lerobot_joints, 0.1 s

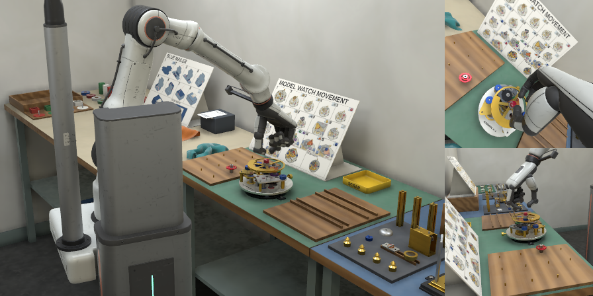R joints 77 10 114 0 33 -25, 217 -532 128, -6 13 -99, 38 -91 -15, 11, tips 24 44 155, 25 90 157, 9 62 106, -15 57 94, -31 55 85. Torso joints 519. Base. Camera -1591 372 872, 87 -36 -34, -38 -92 0
{"j1.pos": 77.1, "j2.pos": 10.1, "j3.pos": 113.5, "j4.pos": 0.2, "j5.pos": 33.0, "j6.pos": -24.6, "grip.pos": 8, "thumb_x.pos": 24.4, "thumb_y.pos": 43.7, "thumb_z.pos": 154.7, "index_x.pos": 25.0, "index_y.pos": 89.6, "index_z.pos": 156.6, "middle_x.pos": 8.9, "middle_y.pos": 61.5, "middle_z.pos": 105.6, "ring_x.pos": -14.6, "ring_y.pos": 57.0, "ring_z.pos": 93.8, "little_x.pos": -30.5, "little_y.pos": 55.5, "little_z.pos": 84.8, "t1.pos": 519.3, "forward.pos": 0.0, "left.pos": 0.0, "turn_left.pos": 0.0}

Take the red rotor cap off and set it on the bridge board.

{"j1.pos": 76.9, "j2.pos": 11.3, "j3.pos": 114.8, "j4.pos": 1.5, "j5.pos": 30.2, "j6.pos": -24.3, "grip.pos": 8, "thumb_x.pos": 24.4, "thumb_y.pos": 43.6, "thumb_z.pos": 154.8, "index_x.pos": 24.7, "index_y.pos": 89.2, "index_z.pos": 156.9, "middle_x.pos": 8.8, "middle_y.pos": 62.1, "middle_z.pos": 105.6, "ring_x.pos": -14.7, "ring_y.pos": 57.1, "ring_z.pos": 93.8, "little_x.pos": -30.1, "little_y.pos": 55.4, "little_z.pos": 85.1, "t1.pos": 519.2, "forward.pos": 0.0, "left.pos": 0.0, "turn_left.pos": 0.0}
